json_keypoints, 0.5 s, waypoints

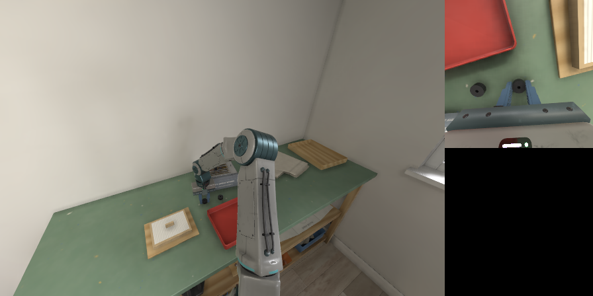R 557 -82 879, 0 0 -100, 20 98 0, 27. Base. Camera 3 107 1532, 76 -41 -50, -47 -88 0
{"arm": {"points": [557.8, -81.9, 999.2, 552.7, -104.7, 879.2, 562.0, -58.5, 879.2]}, "base": [0.0, 0.0, 0.000]}

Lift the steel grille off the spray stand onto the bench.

{"arm": {"points": [557.9, -81.9, 1014.9, 551.1, -113.0, 894.8, 563.7, -50.1, 894.9]}}
